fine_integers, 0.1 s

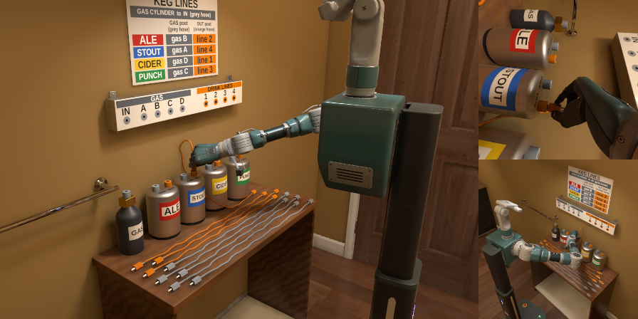R 692 -186 224, 77 -29 -56, 44 88 16, 4, tips 13 32 124, 16 58 125, 7 45 62, -10 44 56, -22 42 51. Base. Camera -151 961 727, 46 -83 -32, -87 -49 1
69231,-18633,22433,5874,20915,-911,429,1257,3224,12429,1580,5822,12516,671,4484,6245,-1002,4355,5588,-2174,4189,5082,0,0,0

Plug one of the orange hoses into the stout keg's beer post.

69150,-18870,21082,5904,21006,-935,0,2344,7380,10256,2488,1867,10104,668,4482,6254,-1034,4351,5491,-2131,4186,5092,2,-4,-2
